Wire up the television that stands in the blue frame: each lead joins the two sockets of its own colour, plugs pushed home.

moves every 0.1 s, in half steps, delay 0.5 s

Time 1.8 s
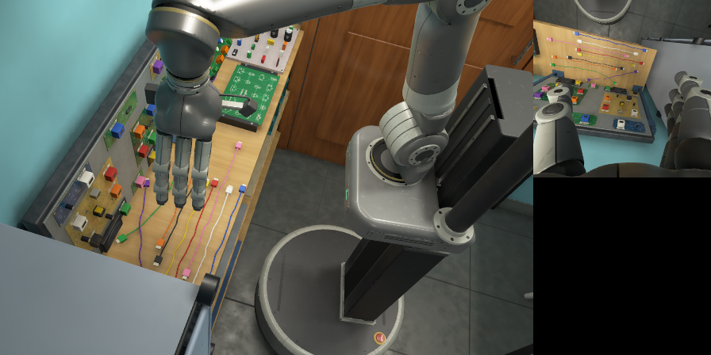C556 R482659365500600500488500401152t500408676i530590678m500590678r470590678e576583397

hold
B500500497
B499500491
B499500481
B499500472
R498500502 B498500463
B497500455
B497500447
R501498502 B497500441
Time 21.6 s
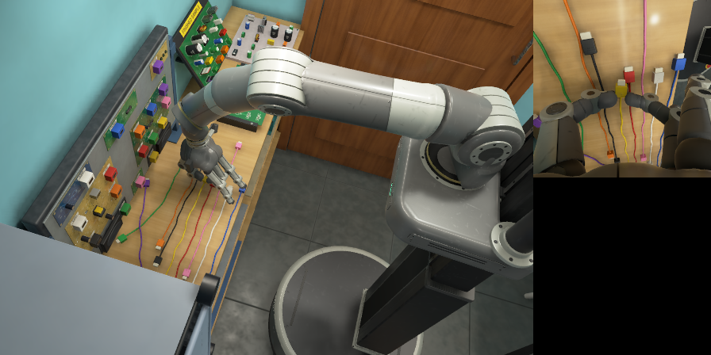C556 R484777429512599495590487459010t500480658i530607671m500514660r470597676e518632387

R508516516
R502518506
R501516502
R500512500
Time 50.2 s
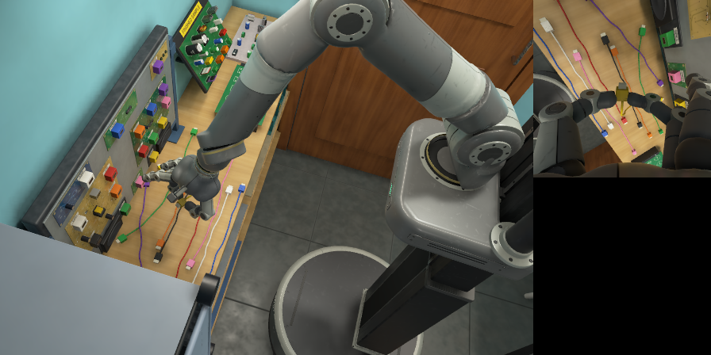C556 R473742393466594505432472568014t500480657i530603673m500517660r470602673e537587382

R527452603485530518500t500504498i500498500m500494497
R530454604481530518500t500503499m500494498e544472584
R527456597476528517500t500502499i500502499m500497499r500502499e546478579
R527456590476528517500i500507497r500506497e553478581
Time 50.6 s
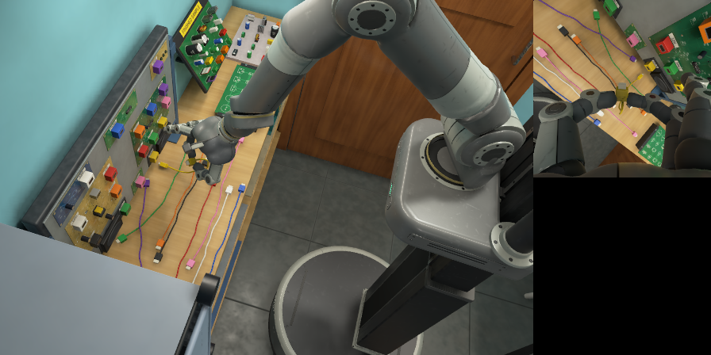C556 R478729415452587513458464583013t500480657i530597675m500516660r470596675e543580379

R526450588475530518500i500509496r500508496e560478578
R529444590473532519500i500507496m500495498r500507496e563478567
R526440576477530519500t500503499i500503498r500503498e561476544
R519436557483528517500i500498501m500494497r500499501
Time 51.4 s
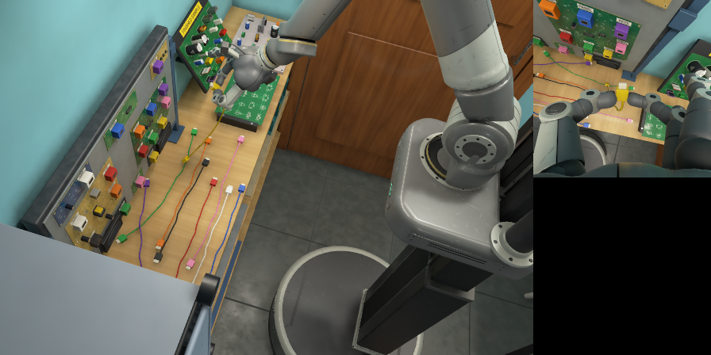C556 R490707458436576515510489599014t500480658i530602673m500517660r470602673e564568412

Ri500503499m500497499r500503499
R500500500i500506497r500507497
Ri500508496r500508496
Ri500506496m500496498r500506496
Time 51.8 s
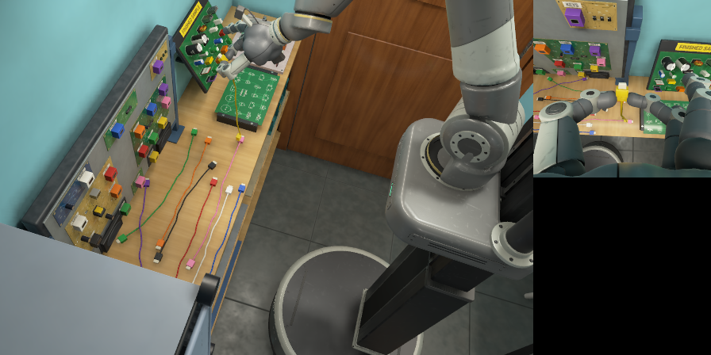C556 R493694467432571519526500596013t500480658i530599674m500517660r470599674e575562413

hold
Ri500503498r500503498
R499502496501502502500
R494504489503504501500
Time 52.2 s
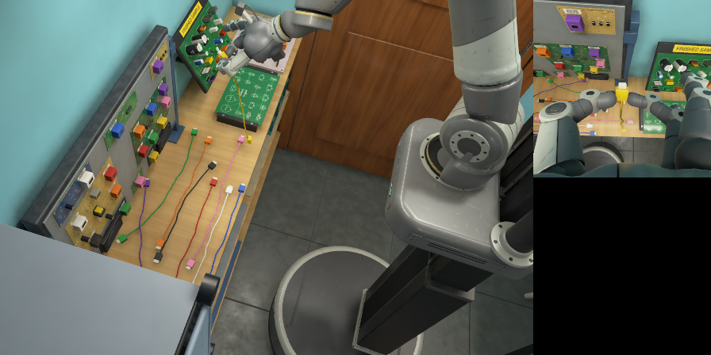C556 R492693468432571519527500596014t500480658i530599674m500517660r470599674e575562413

R491508482505504502500
R488514473507506502500
R484522463511508500500
R480526456512508498500
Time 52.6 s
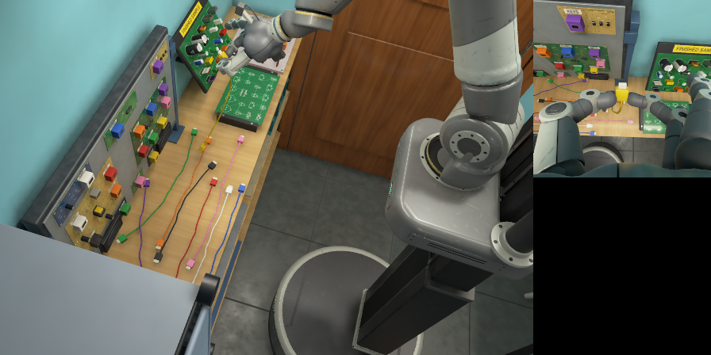C556 R492693467432571519527500596014t500480658i530605671m500517660r470605671e575562413

R477532453512508498500t500503499i500498501m500495498r500499501
R475536449512508498500t500502499i500497502r500497502
R474542446513508500500m500496498e430534425
R472548442513510502500i500499501m500495498r500498501
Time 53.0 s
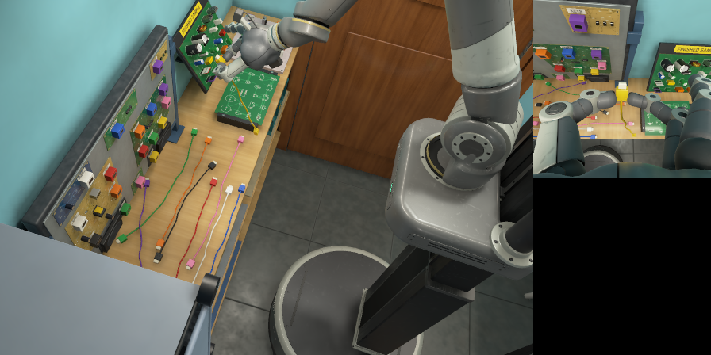C556 R491695464432569524530497595014t500480658i530607670m500517660r470607670e572562410

R470556441515510505500t500503499i500498501m500494497r500498501
R468564441514510510500i500496502r500496502
R469568443513510517500t500504498i500495503m500493496r500494503
R467572446511508526500i500494503m500492496r500494503
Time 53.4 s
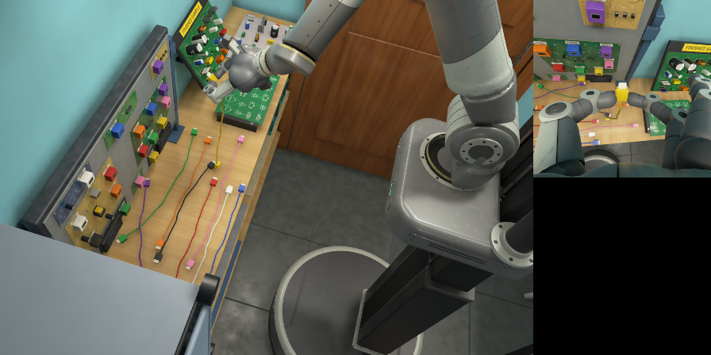C556 R486702454434568533535488593014t500480658i530606671m500517660r470606671e560566399

R468574452511508530500t500505498i500495502r500495503
R472572463510508534500r500496502
R475568473509506537500i500497501
R473564480510506539500
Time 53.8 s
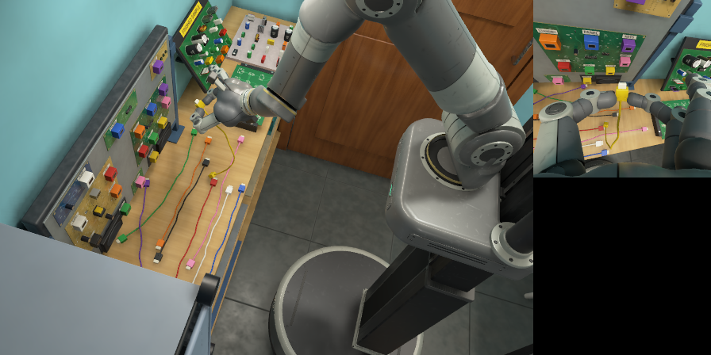C556 R479714441435561544542481589014t500480658i530603672m500517660r470603672e543579382

R472562487509508542500e465646485
R466558493511508541500e479644482
R458550502513510540500
R458536507510508533500
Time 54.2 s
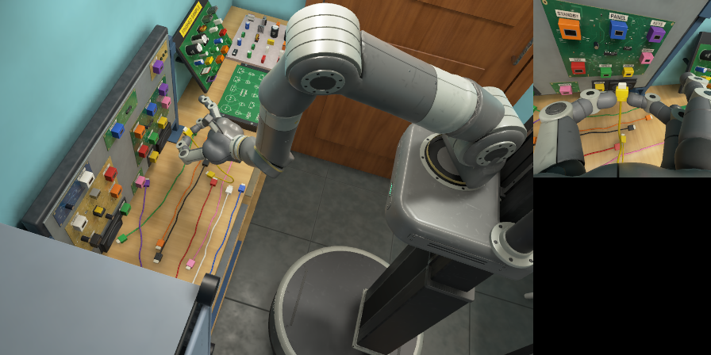C556 R472727432428545552550482585013t500480658i530597675m500516660r470597675e527604370

R461522510505504519500
R474510510503502509500
hold
Rt500504498m500494497r500499500
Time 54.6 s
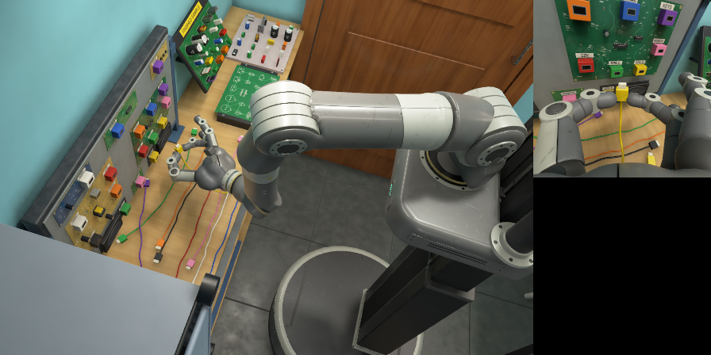C556 R465742428421515560560494580013t500480658i530595676m500516660r470595676e520636364

R500498500t500502499i500501500m500496499r500501499
Ri500506497m500497499r500506497
Ri500508496r500509496
R500500500i500508496r500509496
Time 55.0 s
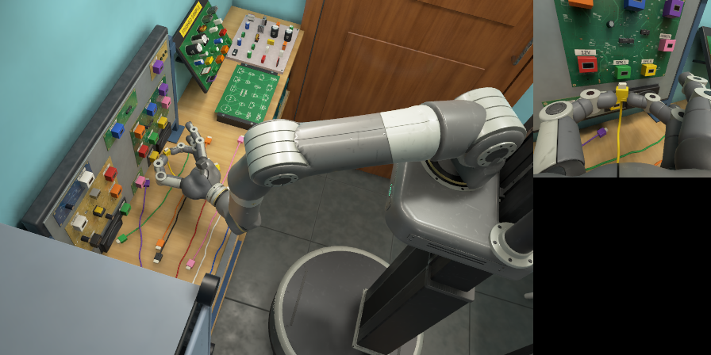C556 R457748430423498564564500577013t500480658i530595676m500516660r470595676e519653364

Ri500507497r500506497
hold
Ri500502498r500503498
hold
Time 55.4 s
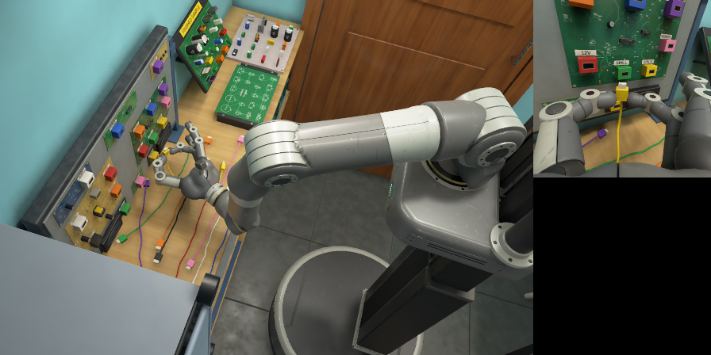C556 R456747430423498564564500577013t500480658i530596676m500517660r470595676e519653364

R496494501t500502499i500502499r500502498
R486480503501500502500i500503498r500502498
R477472508i500503499r500503498
R474476511i500502499
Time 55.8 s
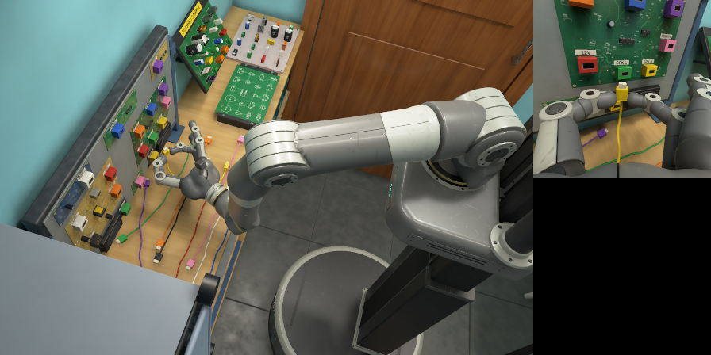C556 R456747430423498564564500577014t500480658i530606671m500517660r470605671e519653364

R475486513
R481494513
R483498513501500502500
R485500512
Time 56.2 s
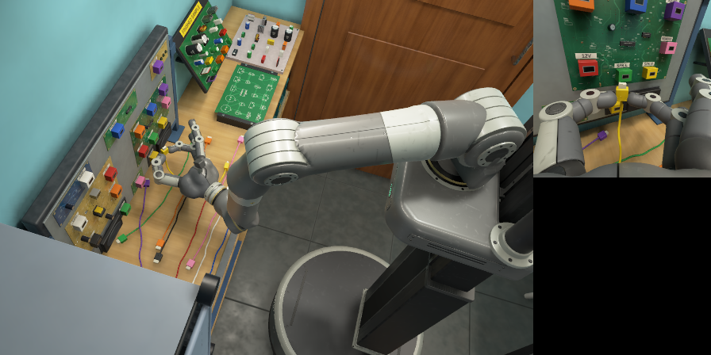C556 R455745430423497564564500577014t500480658i530608669m500517660r470607670e519652364

R489500510
hold
R497498503i500499500r500499501
R511494494i500498501m500495498r500498502
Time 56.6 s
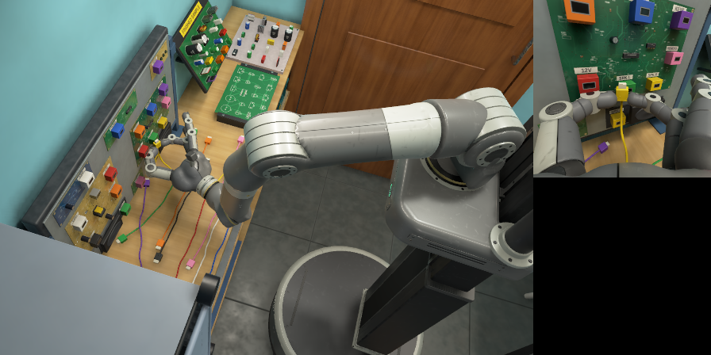C556 R450742432423497563564500577014t500480658i530610668m500517660r470610668e519649366

R517494489i500497501r500497502
R514494491i500497502r500497502
Rr500497501
hold
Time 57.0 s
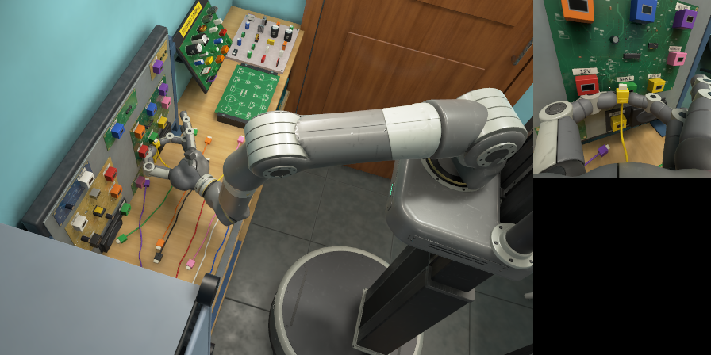C556 R449743433422496563563500578013t500481657i530610668m500518660r470610668e519650367

hold
R499502503490498489500t500502499m500494497
R500508506478496476500t500504499i500496502m500492496r500497502
R505512507474496469500i500494503m500491496r500495503
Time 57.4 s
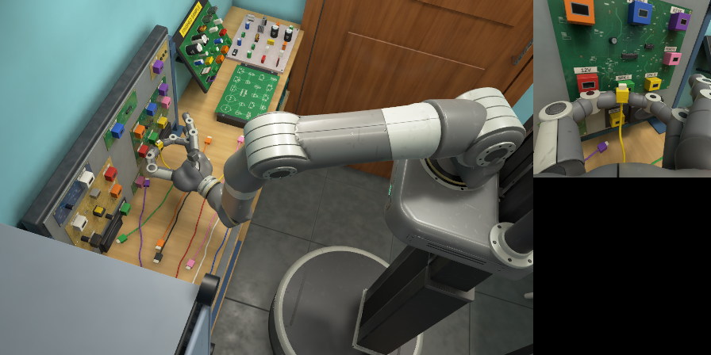C556 R452742432423497564564499577014t500480657i530607670m500517660r470607670e519649365

R507514506473494467500i500493503r500494504
R506514504474492465500i500493503r500493504
R507514506474494465500
R505512507474494465500
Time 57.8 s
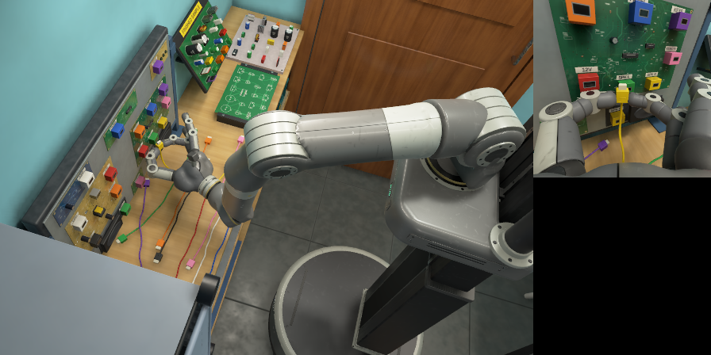C556 R452742432422498563563499578014t500480657i530606671m500517660r470605671e519647366

R505512507474492465500i500498501r500497501
R507512506477492466500
R504510505480494469500
R497508503487496481500
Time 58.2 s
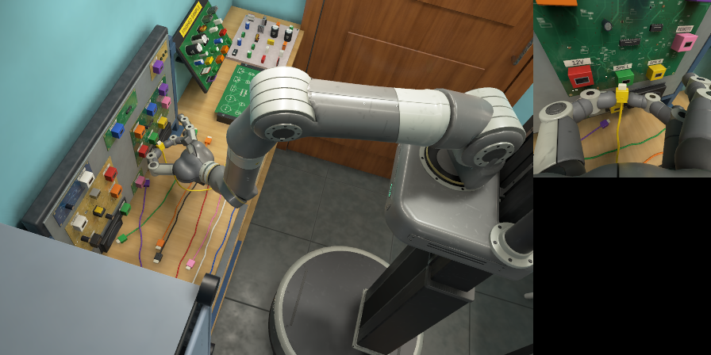C556 R452746433423531556559500581013t500480658i530599674m500516660r470599674e519629374

R491506503
R483502506499500498500i500499501m500493496
R479496506t500502499i500501500m500496498r500502499
R484492504i500505498r500506497
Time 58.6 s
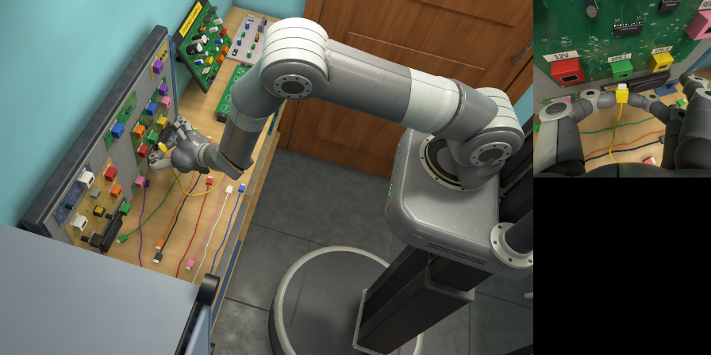C556 R454750434433559545555500583013t500480658i530596675m500516660r470595676e522615384

R494490502i500508496r500508496
R504490499i500508496r500509496
R508490497500498500500i500507496m500496498r500507497
R508490497500496500500
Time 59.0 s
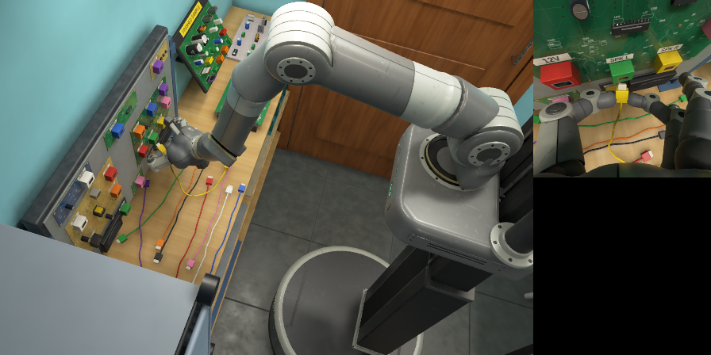C556 R452751435437567540554500584013t500480658i530595676m500516660r470594676e523612387

R506490500500496500500
R506490500500496500500i500502499r500501499
R504488501500496500500
R503488501500496500500
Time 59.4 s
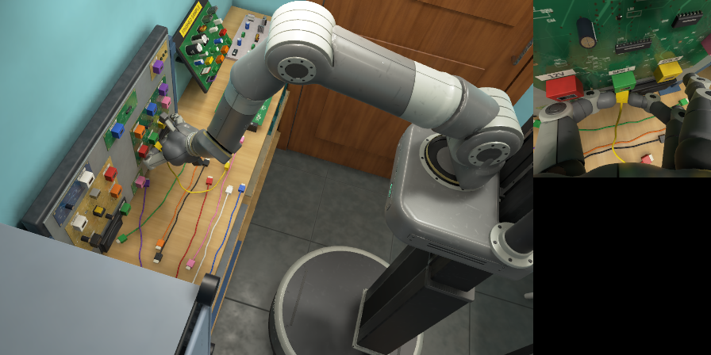C556 R450749435437567540554500584014t500480658i530602673m500517660r470602673e524611387

R500490500
R498490501500496500500
R498490501501496502500
R499494503507496512500
